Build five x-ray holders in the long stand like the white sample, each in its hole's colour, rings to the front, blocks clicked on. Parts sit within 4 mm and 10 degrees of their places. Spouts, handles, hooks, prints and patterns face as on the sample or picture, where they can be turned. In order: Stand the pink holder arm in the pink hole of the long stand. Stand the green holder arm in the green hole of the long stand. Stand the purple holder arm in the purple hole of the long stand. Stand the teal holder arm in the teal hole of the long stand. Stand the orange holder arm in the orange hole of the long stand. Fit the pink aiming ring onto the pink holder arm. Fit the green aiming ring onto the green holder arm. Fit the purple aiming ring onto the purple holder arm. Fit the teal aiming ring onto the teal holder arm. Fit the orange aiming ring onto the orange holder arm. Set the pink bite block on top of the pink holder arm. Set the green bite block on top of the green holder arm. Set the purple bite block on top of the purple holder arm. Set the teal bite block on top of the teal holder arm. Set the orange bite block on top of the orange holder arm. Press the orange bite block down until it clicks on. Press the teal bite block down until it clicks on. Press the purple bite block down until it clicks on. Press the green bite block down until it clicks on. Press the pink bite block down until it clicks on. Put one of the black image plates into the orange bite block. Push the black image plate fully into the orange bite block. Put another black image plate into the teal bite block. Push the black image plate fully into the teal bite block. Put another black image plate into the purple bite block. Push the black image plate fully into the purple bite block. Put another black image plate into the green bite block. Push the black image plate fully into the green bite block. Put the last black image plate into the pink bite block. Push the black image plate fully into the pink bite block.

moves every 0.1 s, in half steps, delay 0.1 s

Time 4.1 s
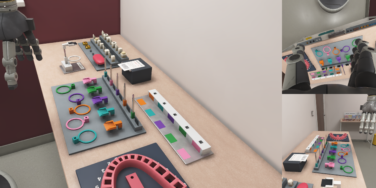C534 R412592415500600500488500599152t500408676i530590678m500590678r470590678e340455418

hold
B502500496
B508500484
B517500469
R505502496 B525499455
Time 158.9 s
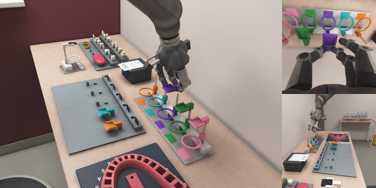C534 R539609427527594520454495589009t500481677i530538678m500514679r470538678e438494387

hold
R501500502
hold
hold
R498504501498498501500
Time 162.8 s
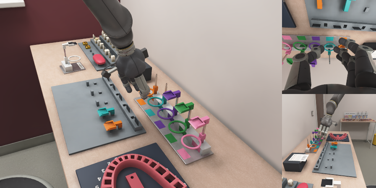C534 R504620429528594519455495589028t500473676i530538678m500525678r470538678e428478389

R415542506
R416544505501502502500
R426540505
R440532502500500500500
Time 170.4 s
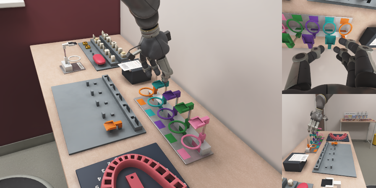C534 R523608438528594520454495588028t500473676i530538678m500525678r470538678e432483393

R429550445500502500500
R429550445500504500500
R428550446
R427552445
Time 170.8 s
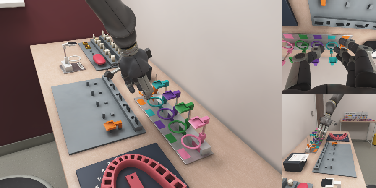C534 R507619426529594519455495589028t500473676i530538678m500525678r470538678e428479387

R429550445500502500500
R437544452
R447536459
R469522478
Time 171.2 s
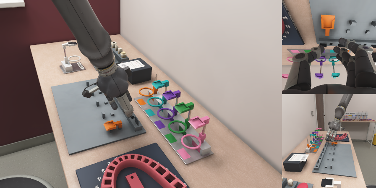C534 R492630415529594519456495590028t500473676i530538678m500525678r470538678e427479381

R490508493
hold
hold
R503520500
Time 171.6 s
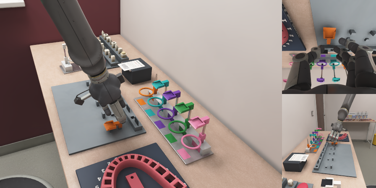C534 R488633412529594519456495590028t500473676i530538678m500525678r470538678e427479380

R503538500
R501542502500500503500
R500532500
R499516498
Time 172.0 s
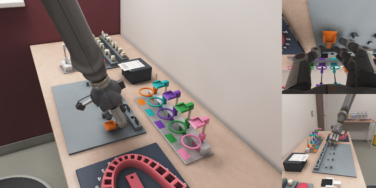C534 R488639412528594519456495590028t500473676i530538678m500525678r470538678e431484381

hold
R500500500
hold
Rt500508500m500490500
Rm500488500
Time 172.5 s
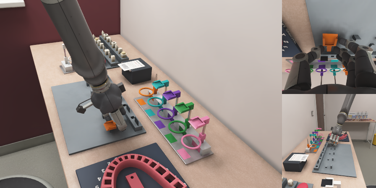C534 R488641412528594519457495590028t500473676i530538678m500525678r470538678e433486381

hold
hold
Rt500502500m500497500
Rt500503500m500495499
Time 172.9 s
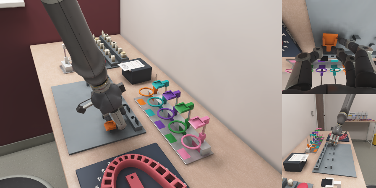C534 R488641412528594519457495590011t500480676i530538678m500514679r470538678e433486381

Rt500504499m500493498
Rt500505499m500492497
Rt500506499m500491497
Rt500507498m500490496
Rm500489495
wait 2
R500470500
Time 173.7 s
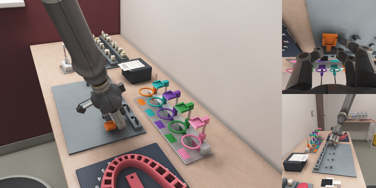C534 R488641412528594519457495590009t500481676i530538678m500513678r470538678e433486381

R501440504
R510422520
R522420543
R536432565
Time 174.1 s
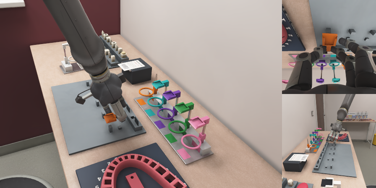C534 R489630413528594519457495590009t500481677i530538678m500513678r470538678e427478381

R541448579500498500500e493482555
R544458587
R544460587
R546460585
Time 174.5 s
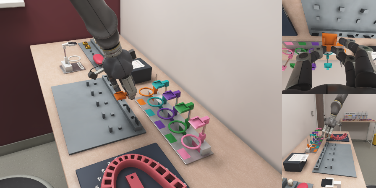C534 R497618430528594519456495590009t500481677i530538678m500513678r470538678e424474391

R546460585502498499500
R546460585
R550464580499498498500
R561476572
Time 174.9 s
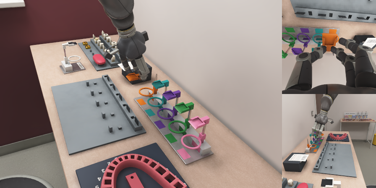C534 R507609449528594520455495589009t500481677i530538678m500513678r470538678e426475402

R567488560
R555512537
R535528517502500499500
R518526507
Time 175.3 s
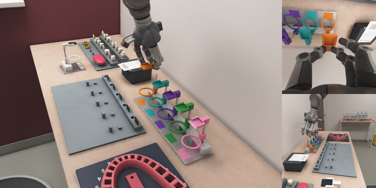C534 R520607462528594519454496589009t500481676i530538678m500513678r470538678e431483410

R508514504
hold
hold
hold
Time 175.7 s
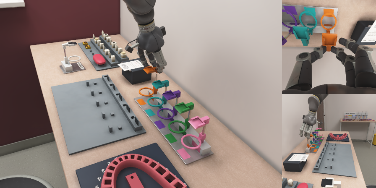C534 R523611463528594520454495589009t500481677i530538678m500513678r470538678e434487411

hold
R500506500498498501500
R498512501496498501500
R498514501496498501500
